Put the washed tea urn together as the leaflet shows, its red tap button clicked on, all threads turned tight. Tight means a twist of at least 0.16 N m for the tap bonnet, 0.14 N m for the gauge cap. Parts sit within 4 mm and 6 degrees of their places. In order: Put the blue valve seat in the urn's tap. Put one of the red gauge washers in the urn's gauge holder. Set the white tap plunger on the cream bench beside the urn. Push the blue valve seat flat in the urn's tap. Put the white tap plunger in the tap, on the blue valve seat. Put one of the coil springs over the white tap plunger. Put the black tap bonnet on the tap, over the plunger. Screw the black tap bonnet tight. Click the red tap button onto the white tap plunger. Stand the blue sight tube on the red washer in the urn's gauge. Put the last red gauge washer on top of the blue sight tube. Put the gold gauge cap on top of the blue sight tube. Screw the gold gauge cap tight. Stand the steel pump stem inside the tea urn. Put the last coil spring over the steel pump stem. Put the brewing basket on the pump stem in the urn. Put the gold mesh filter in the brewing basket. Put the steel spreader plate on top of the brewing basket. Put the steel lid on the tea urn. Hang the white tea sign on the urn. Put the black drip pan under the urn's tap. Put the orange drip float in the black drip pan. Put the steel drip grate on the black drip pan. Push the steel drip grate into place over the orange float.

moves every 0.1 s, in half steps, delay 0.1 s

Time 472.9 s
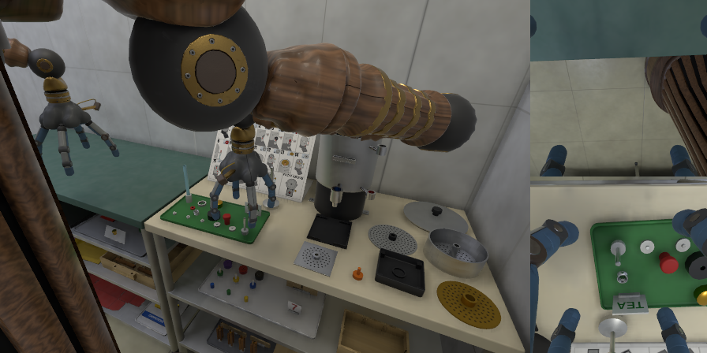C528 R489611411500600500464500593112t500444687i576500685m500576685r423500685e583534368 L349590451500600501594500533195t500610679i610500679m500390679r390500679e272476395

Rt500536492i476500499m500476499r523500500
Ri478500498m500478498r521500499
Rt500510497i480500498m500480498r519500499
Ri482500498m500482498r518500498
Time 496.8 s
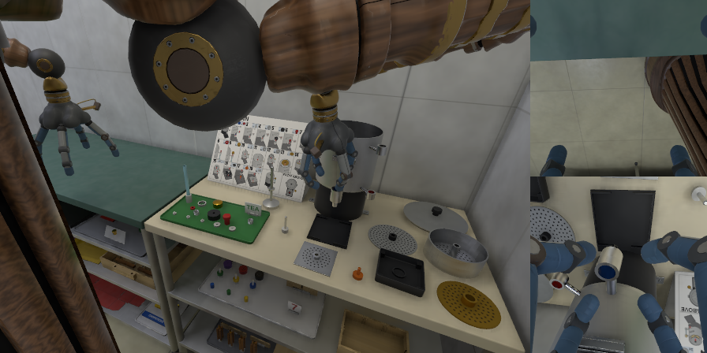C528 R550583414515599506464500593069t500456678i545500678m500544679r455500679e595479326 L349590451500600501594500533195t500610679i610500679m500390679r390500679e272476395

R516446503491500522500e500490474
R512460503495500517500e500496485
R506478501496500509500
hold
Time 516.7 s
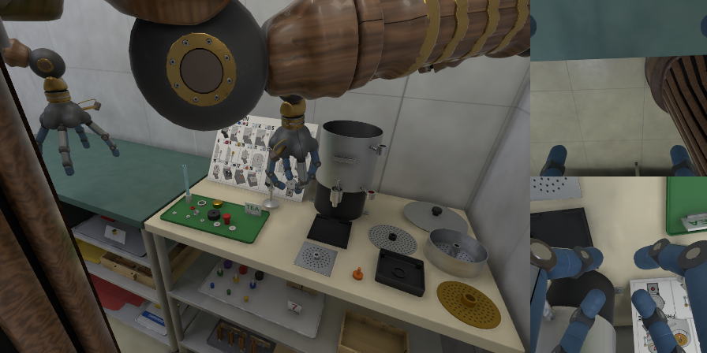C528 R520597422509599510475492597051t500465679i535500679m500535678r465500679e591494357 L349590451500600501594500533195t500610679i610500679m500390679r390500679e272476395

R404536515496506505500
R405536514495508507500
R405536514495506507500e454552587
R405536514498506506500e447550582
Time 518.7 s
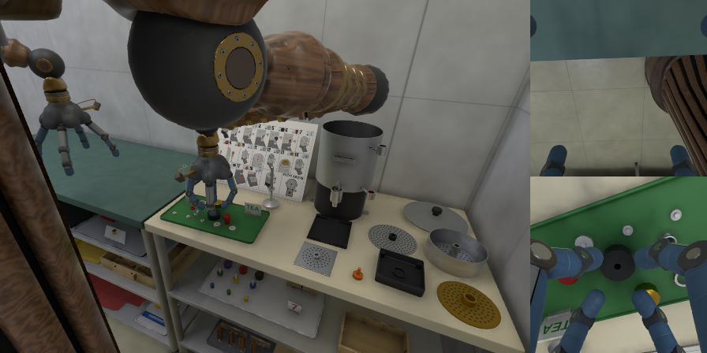C528 R461626431500600500489500599051t500465679i535500679m500535678r465500679e557528402 L349590451500600501594500533195t500610679i610500679m500390679r390500679e272476395

R501524498
hold
R501500498
hold
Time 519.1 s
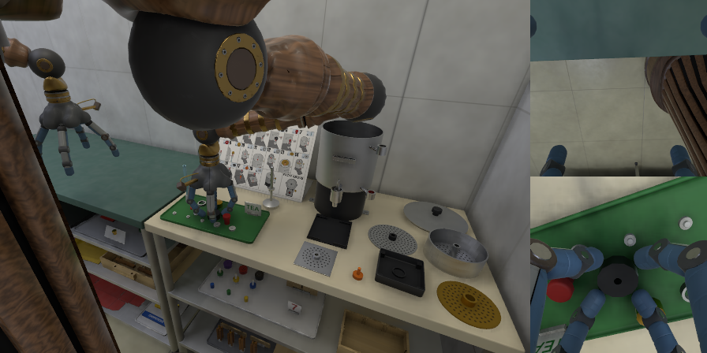C528 R461630431500600499488501599050t500465679i535500679m500535678r465500679e557529402 L349590451500600501594500533195t500610679i610500679m500390679r390500679e272476395

Rt500503500i497500500m500498500r502500500
Rt500505500i495500500m500496500r504500500
Rt500505500i495500500r504500500
Rt500505500i494500500m500496500r505500500
Rt500505500i494500500m500496500r505500500
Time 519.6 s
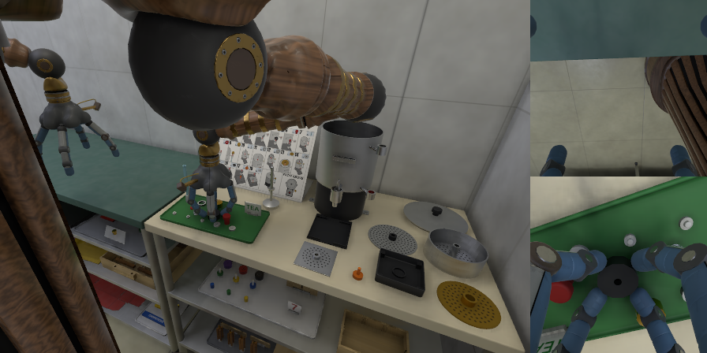C528 R461631431499600499488500599041t500470679i530500679m500531678r469500679e557530402 L349590451500600501594500533195t500610679i610500679m500390679r390500679e272476395

Rt500505500i494500500m500496500r505500500
Rt500501500i498500499m500499500r501500500
Rt500507496i489500494m500490495r510500495
Rt500514492i479500488m500480489r520500489
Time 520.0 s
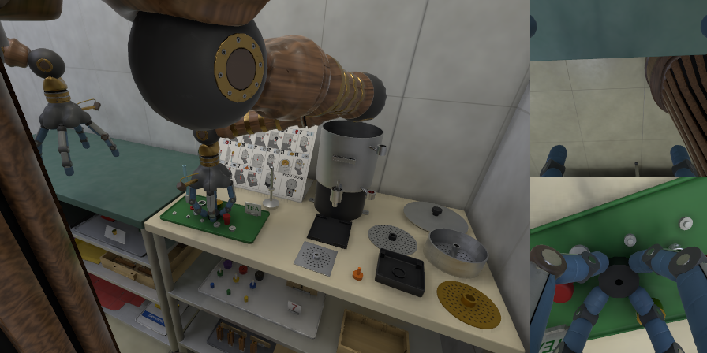C528 R461630431499600500488500599038t500472679i528500679m500529679r471500679e557530402 L349590451500600501594500533195t500610679i610500679m500390679r390500679e272476395

Rt500518490i473500485m500474486r527500485
Ri475500486m500476487r525500486
hold
Rm501476487
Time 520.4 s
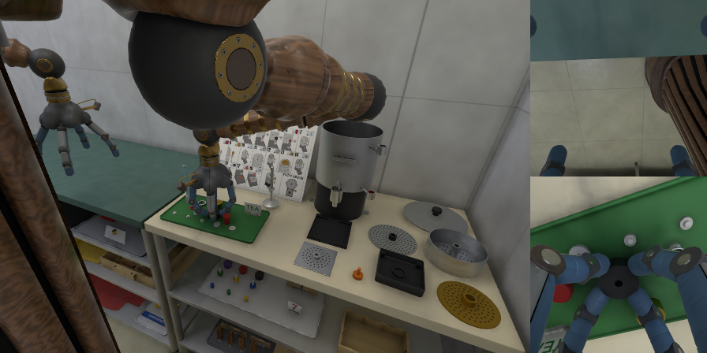C528 R461630431499600500488500599035t500474678i526501678m500528678r472500678e557530402 L349590451500600501594500533195t500610679i610500679m500390679r390500679e272476395

Ri475499486
hold
R501496498
R503476497
R509454495
R529444493500498500500e525458487
R554444491500496500500
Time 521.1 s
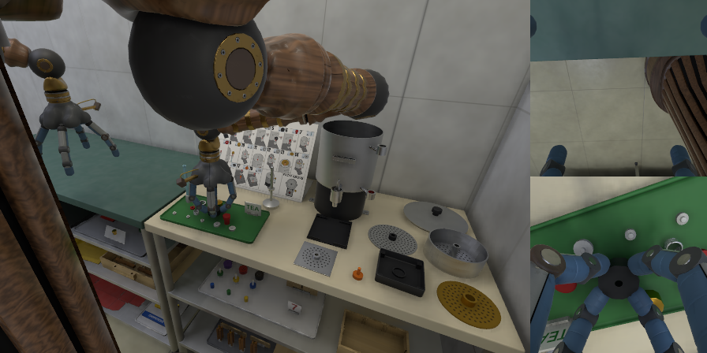C528 R463624431499600500488500599035t500474678i526501678m500528678r472500678e561524400 L349590451500600501594500533195t500610679i610500679m500390679r390500679e272476395

R577448487500494500500
R591456485500494500500
R597458483500494500500e565452430
R596458485501492498500e558444431
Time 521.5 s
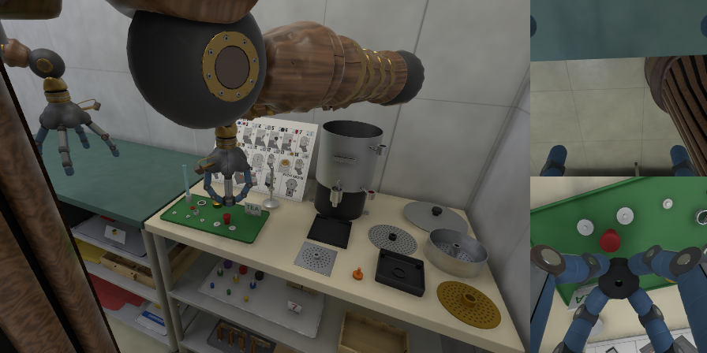C528 R480613429499600500484499599035t500474678i526501678m500528678r472500678e575514386 L349590451500600501594500533195t500610679i610500679m500390679r390500679e272476395

R594456484501492498500
R594456484498492499500
R596456485498494499500
R594456484501494498500i476498486r525501486e540452417
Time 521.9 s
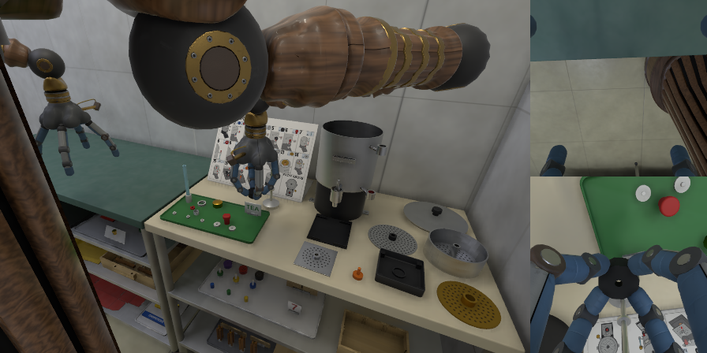C528 R502603425499600500478499597035t500474678i526501678m500528678r472500678e587504367 L349590451500600501594500533195t500610679i610500679m500390679r390500679e272476395

R594456484501492498500e533450418
R594456484500492500500e527458418
R594454484500494500500e523462416
R594454484501494498500e517464420
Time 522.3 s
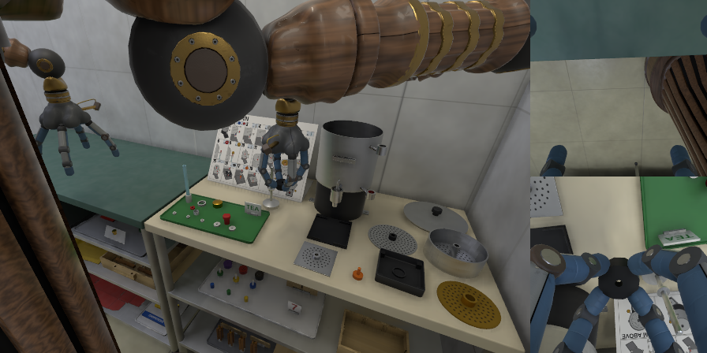C528 R523593422499600501472499596035t500474678i526500678m500528678r472500678e594493347 L349590451500600501594500533195t500610679i610500679m500390679r390500679e272476395

R594454484499492497500e512466427
R594454484498492499500e509470428
R589452486500494500500e506472431
R582456485501494498500
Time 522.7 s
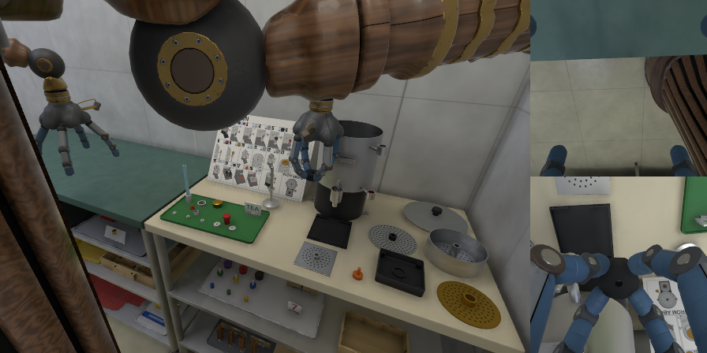C528 R543583419499600501466499594035t500474678i526500678m500528678r472500678e596486330 L349590451500600501594500533195t500610679i610500679m500390679r390500679e272476395

R566474487
R550496491501498498500
R526520496
R510532498e503512503
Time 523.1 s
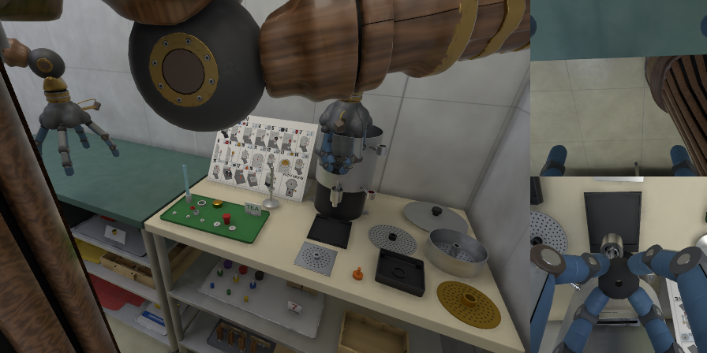C528 R557579417500600502464498593035t500474678i526500678m500528678r472500678e597487322 L349590451500600501594500533195t500610679i610500679m500390679r390500679e272476395

R503522499e501506507
hold
R500502500
R500502500
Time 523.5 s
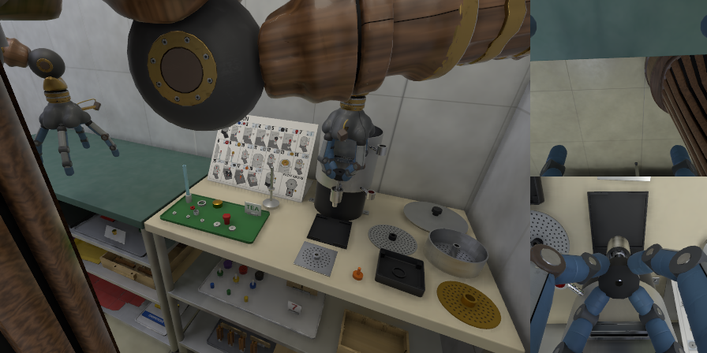C528 R557583417500600502464498593035t500474678i527499678m501528678r472500678e597487322 L349590451500600501594500533195t500610679i610500679m500390679r390500679e272476395

Ri475500487
hold
hold
R502512501
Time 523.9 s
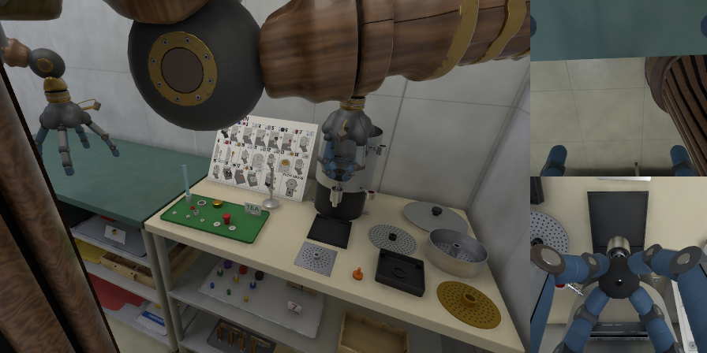C528 R557583417501600502464498593035t500474678i527500678m501528678r473500678e597488322 L349590451500600501594500533195t500610679i610500679m500390679r390500679e272476395

R502522501
R500522500i475500486m498477487
R501518498
R501510498
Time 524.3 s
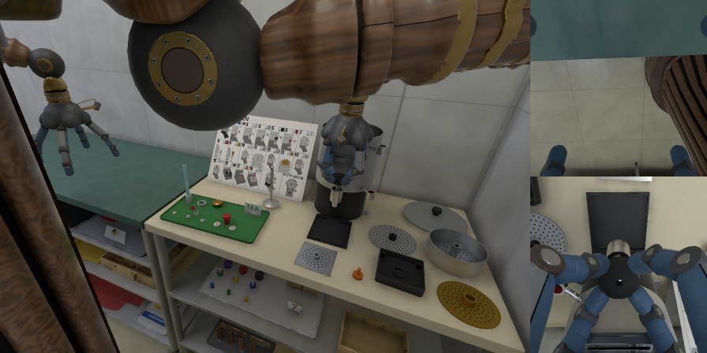C528 R557588417501600502464498593035t500474678i527500678m501528678r473500678e598490323 L349590451500600501594500533195t500610679i610500679m500390679r390500679e272476395

hold
R500500500
hold
hold
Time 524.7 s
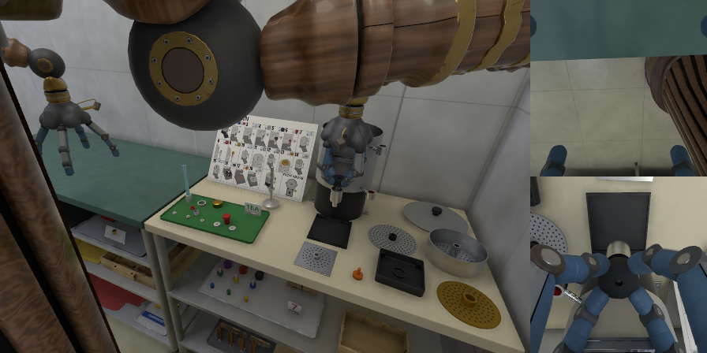C528 R557588417501600502464498593035t500474678i527500678m501528677r473500678e598491323 L349590451500600501594500533195t500610679i610500679m500390679r390500679e272476395

R502510501
R502518501
R502520501
R500518500i475501486m497477488r524500487
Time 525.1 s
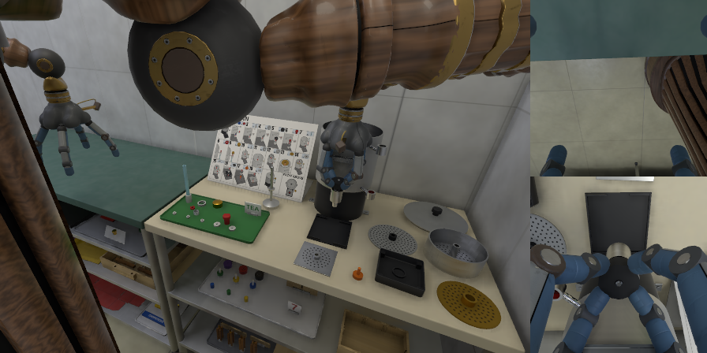C528 R557591417501600502464498593035t500474678i527500678m501528677r473500678e598493324 L349590451500600501594500533195t500610679i610500679m500390679r390500679e272476395

R499510497
R499502497
hold
hold
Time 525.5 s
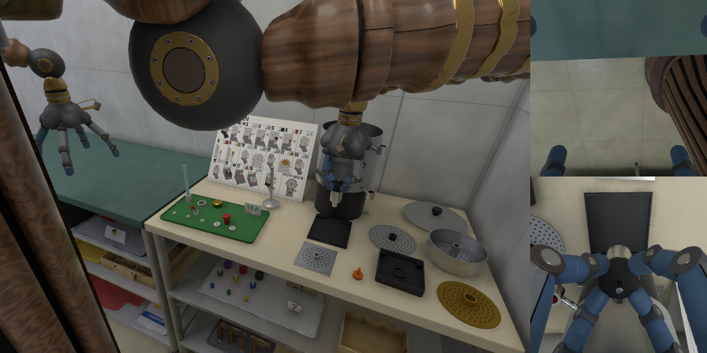C528 R557593417501600502464498593035t500474678i526500678m500528677r472500678e598494324 L349590451500600501594500533195t500610679i610500679m500390679r390500679e272476395

Rt500513493i481500490m498482491r518500491
Rt500504498i493500497m499494497r507500497
Rt500499500i501500500m500501500r499500500
Rt500499500m500501500r499500500
Rt500498500i502500500m500501500r499500500
Rt500498500i502500500m500502500r499500500
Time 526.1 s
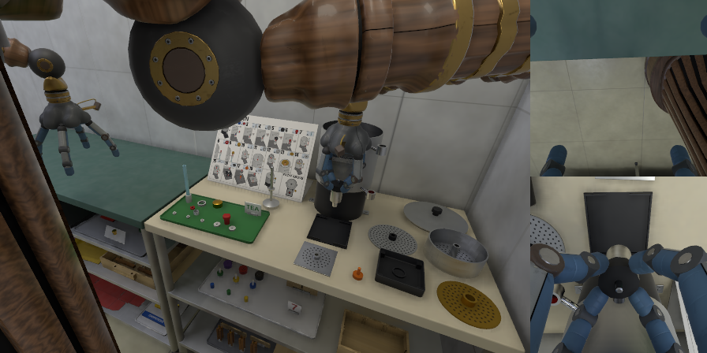C528 R557593417501600502464498593039t500472679i528500679m500530678r470499678e598494324 L349590451500600501594500533195t500610679i610500679m500390679r390500679e272476395

Rt500494500i506500500m500505500r495500500
Ri506500500m500506500r494500500
Rm500504500r496500500
Rt500498500m500501500
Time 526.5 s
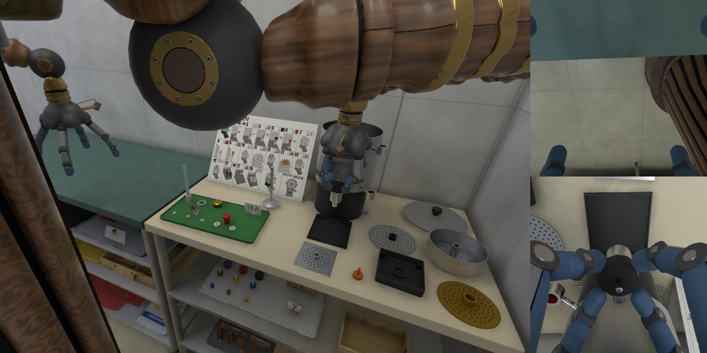C528 R557593417501600502464498593049t500466679i534500679m500535678r466499678e598494324 L349590451500600501594500533195t500610679i610500679m500390679r390500679e272476395

hold
Rm500499500
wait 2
R494506498508508501500t500493500i506500500m500507500r494501500
R491512496518518503500t500488500i512500500m500512500r488501500e504520460
R489514480524522506500t500484500i516500500m500516500r484500500e502526434
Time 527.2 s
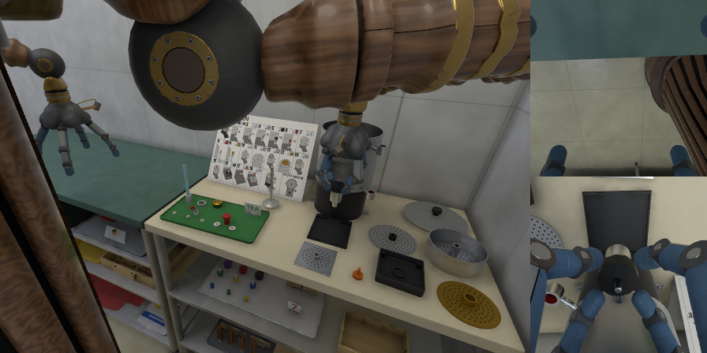C528 R557594417500600507468494595056t500462679i537500679m500537678r463500678e598496319 L349590451500600501594500533195t500610679i610500679m500390679r390500679e272476395

R490514467524522506500m500512500
R492514473524522506500t500494500m500507500
R493514486524522506500m500503501
R489514491524522504500m500502501
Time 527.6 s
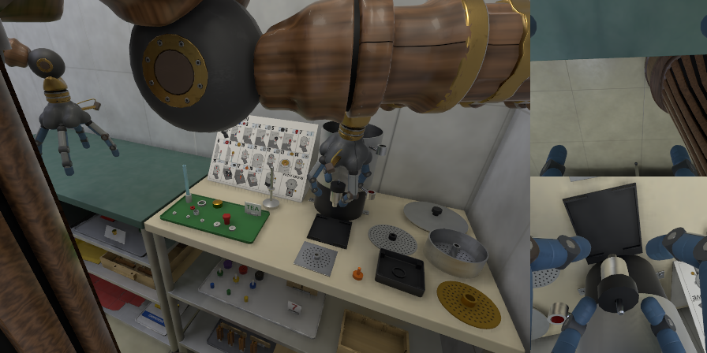C528 R555597413499597525485476596084t500448679i551500679m501551678r449500678e598505303 L349590451500600501594500533195t500610679i610500679m500390679r390500679e272477395

R485514489524522504500m499501501
R484514487524522506500
R491512485522520505500
R515506485514512502500e483528449
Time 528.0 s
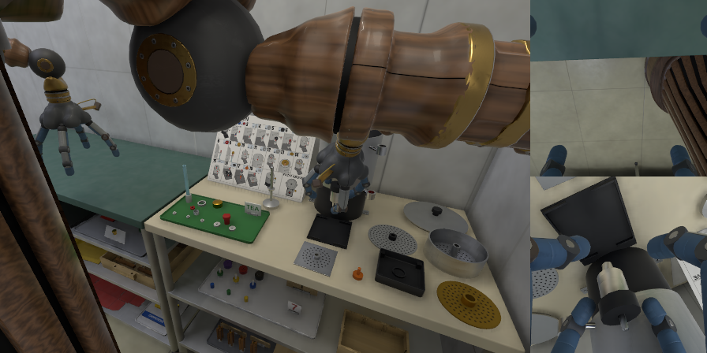C528 R552600412502591541502459591085t500448679i552500679m500553679r448500678e594519288 L349590451500600501594500533195t500610679i610500679m500390679r390500679e272477395

R537502485
R539502484m499498499
R532502477
R526500470m495490498
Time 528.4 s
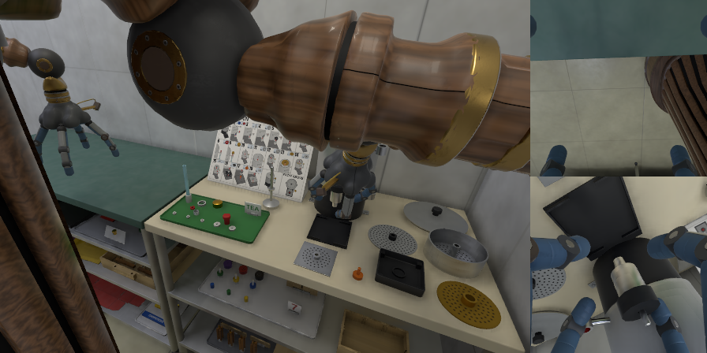C528 R558601410503589545505455589094t500448679i552500679m504561680r448500678e592517281 L349590451500600501594500533195t500610679i610500679m500390679r390500679e272477395

R521500466m495485497
R507498459m498481496
R493498456m502480496
R474500465m503483496
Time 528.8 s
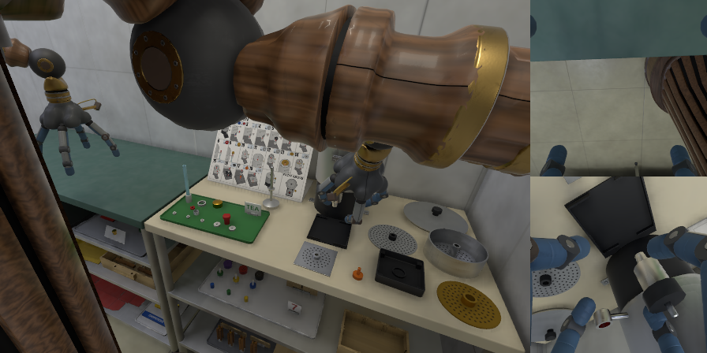C528 R562601402503589545506455589087t500448679i552500679m494555679r448500678e589515272 L349590451500600501594500533195t500610679i610500679m500390679r390500679e272476395

R461500479m504490498
R457500499m504496499e506512516
R462500516m504505502e515512537
R474502530m505510503
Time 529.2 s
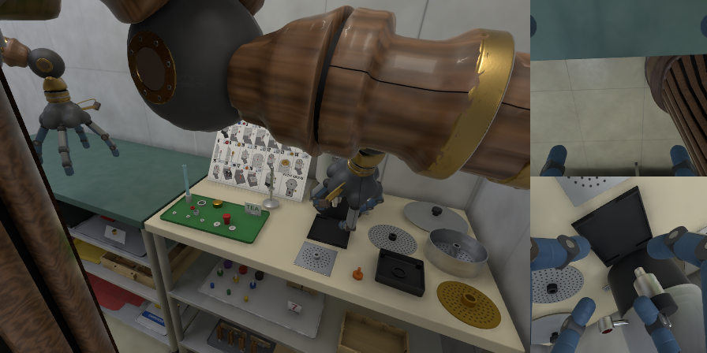C528 R554601399503589546506454589072t500448679i552500679m496539675r448500678e589518273 L349590451500600501594500533195t500610679i610500679m500390679r390500679e272477396

R490502537m505514504
R511502535m500517505
R523502527m497517504
R528500516m491515504
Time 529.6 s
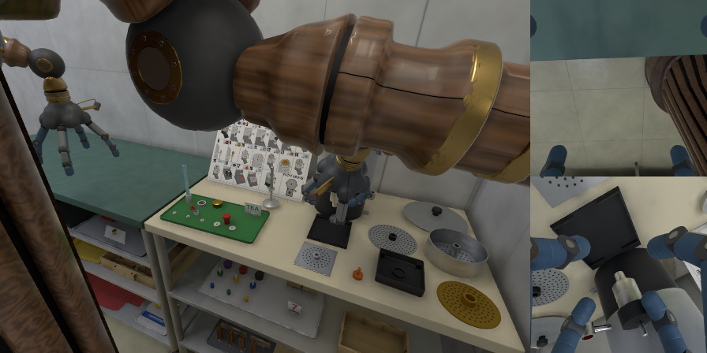C528 R552601407502589546505454589081t500448679i552500679m509548678r448500678e592520281 L349590451500600501594500533195t500610679i610500679m500390679r390500679e272477396

R531498505m489509502
R531498494m489503500
R530500487m492496499
R526500481m492490498
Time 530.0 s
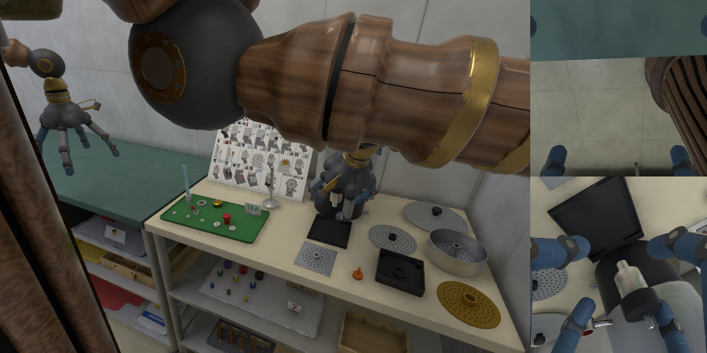C528 R558601408502589545505455589099t500448679i552500679m502567681r448500678e592518280 L349590451500600501594500533195t500610679i610500679m500390679r390500679e272476395

R523500473m494486498
R509500465m497483497e489482465
R494498458m500482497e486486461
R476500464m501483497
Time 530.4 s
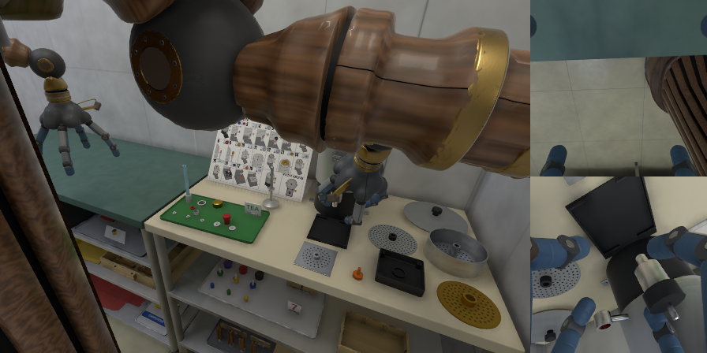C528 R562601403503589545506455589092t500448679i552500679m491559680r448500678e589515272 L349590451500600501594500533195t500610679i610500679m500390679r390500679e272476396

R462500477m503487498
R457500499m505493499
R460500518m506498500
R473502532m508503501
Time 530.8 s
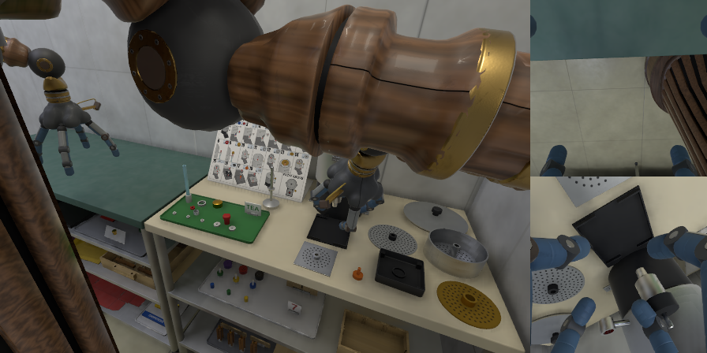C528 R554601399503589546506454589072t500448679i552500679m491540675r448500678e589519273 L349590451500600501594500533195t500610679i610500679m500390679r390500679e272476396

R490504539m507509503
R508506536m507515505
R522504529m502519506
R530502517m499519505
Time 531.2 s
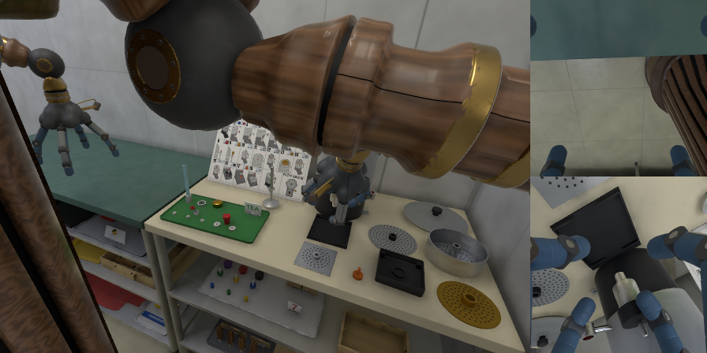C528 R552601407503589546505454589073t500448679i552500679m509541676r448500678e591521281 L349590451500600501594500533195t500610679i610500679m500390679r390500679e272477396

R532500507m495516504
R524500500m491510502
Rm490503501
Rm490497500
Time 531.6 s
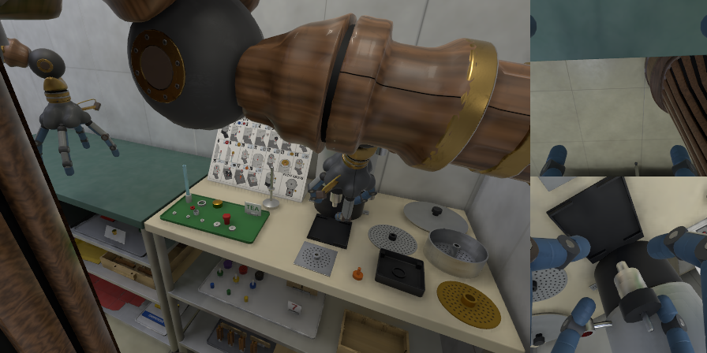C528 R557602409502589545505455589095t500448679i552500679m510563680r448500678e592520281 L349590451500600501594500533195t500610679i610500679m500390679r390500679e272476396

Rm491493499
R502498496m490490498
Rm490487497
R505498493m489485497
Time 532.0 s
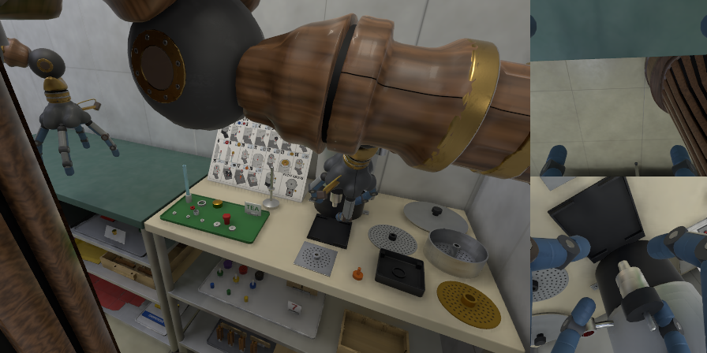C528 R557602409503589545505455589096t500448679i552500679m503564681r448500678e592520281 L349590451500600501594500533195t500610679i610500679m500390679r390500679e272476396

R515500491m491483496e499490491
R522500485m493481496e497486481
R524500475m497479495e492486473
R521500467m498479495
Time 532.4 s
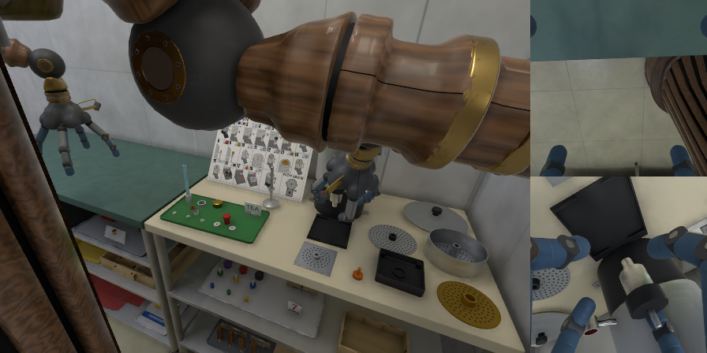C528 R560602408503589545505455589092t500448679i552500679m491560680r448500678e591517278 L349590451500600501594500533195t500610679i610500679m500390679r390500679e272476395

R506500461m505481496
R491500461m506488497
R475498472m507497500
R465498485m506508503
